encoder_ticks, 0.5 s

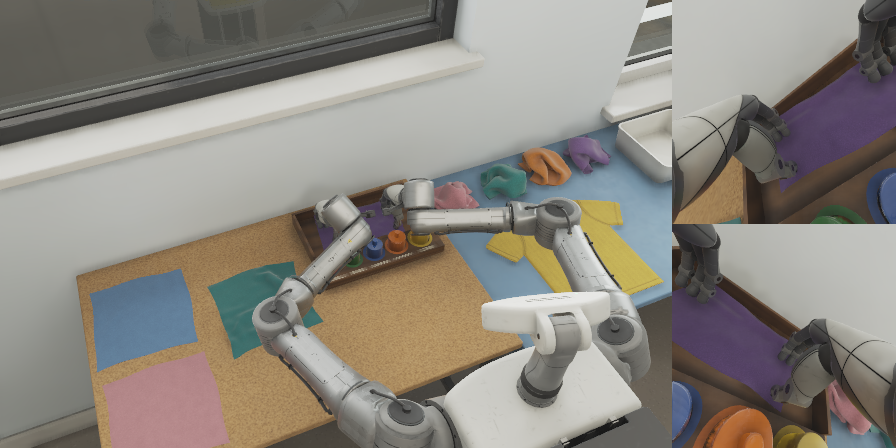R joints 75 38 -74 88 44 -71 76, 793 -91 39, 5 0 -100, 100 -6 5, 42, tips 14 22 134, 25 79 135, 6 80 136, -11 81 132. L joints 71 34 -65 82 43 -69 62, 813 85 38, 5 0 -100, -100 6 -5, 41, tips 14 -22 134, 25 -80 136, 6 -80 135, -11 -81 132. Torso joints 563. Base. Camera -304 501 1338, 64 -24 -73, -37 -93 -2
2904,2482,1204,3049,2549,1240,2918,42,14,22,134,25,79,135,6,80,136,-11,81,132,2854,2438,1309,2982,2532,1261,2753,41,14,-22,134,25,-80,136,6,-80,135,-11,-81,132,563,0,0,2048

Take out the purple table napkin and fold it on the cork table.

2895,2478,1202,3044,2539,1247,2921,42,14,22,134,25,80,135,6,80,136,-11,81,132,2846,2434,1306,2978,2522,1268,2755,41,14,-22,133,25,-79,135,6,-80,135,-11,-81,132,563,0,0,2048
